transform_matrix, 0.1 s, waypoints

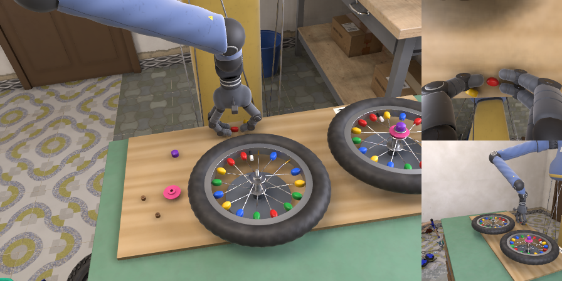R 490 -125 16, 0 1 -100, -22 -98 -1, 28, tips 0 -26 159, 15 24 160, -15 25 160. Camera 1359 -313 789, -74 9 -67, 22 97 -11
matrix: 0.976 -0.219 0.002 0.490 -0.219 -0.976 0.005 -0.125 0.001 -0.005 -1.000 0.016; gripper: 0.028; thumb: 0.000 -0.026 0.159; index: 0.015 0.024 0.160; middle: -0.015 0.025 0.160

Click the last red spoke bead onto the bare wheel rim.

matrix: 0.968 -0.253 0.001 0.490 -0.253 -0.968 0.006 -0.125 -0.001 -0.006 -1.000 0.022
